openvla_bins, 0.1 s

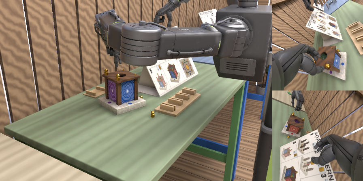R 128 -295 1320, 2 93 37, -99 6 -12, 27, tips 12 20 104, 20 59 105, 5 59 105, -8 33 55, -18 33 50. L -72 -107 1082, 0 91 42, -12 41 -90, 27, tips 13 -21 104, 20 -60 105, 5 -60 105, -9 -35 51, -18 -33 46. Base. Camera 502, -1 -93 -36

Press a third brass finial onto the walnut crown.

121 140 120 128 141 134 84 128 128 128 128 128 128 128 128 128 128 128 128 128 128 128 128 113 118 127 125 125 85 128 128 129 128 128 128 128 128 128 128 128 128 128 128 128 128 128 128
